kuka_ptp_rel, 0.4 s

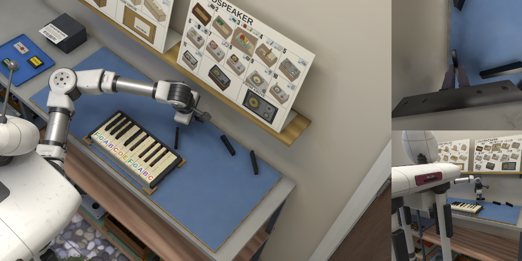R joints -43 106 82 104 95 84 8, 805 -88 65, 42 3 -91, -86 -31 -41, 9. Torso joints 446. Base. Camera -78 -715 1480, 48 33 -81, 65 -76 7

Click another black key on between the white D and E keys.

PTP_REL {A1 -5.95, A2 2.49, A3 -4.96, A4 6.65, A5 -11.36, A6 8.09, A7 -27.87}
GRIP(0.0)
